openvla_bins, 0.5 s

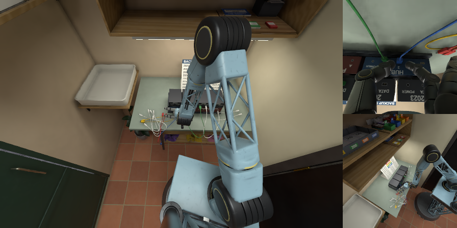R 79 -15 1010, 1 -16 99, -100 -2 0, 26, tips 0 -24 176, 30 125 157, 0 24 178, -30 126 156. Base. Camera 896, 0 -55 -83

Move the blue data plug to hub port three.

128 130 142 130 127 129 43 128 128 128 128 128 128 128 128 128 128 128 128 128 128 128
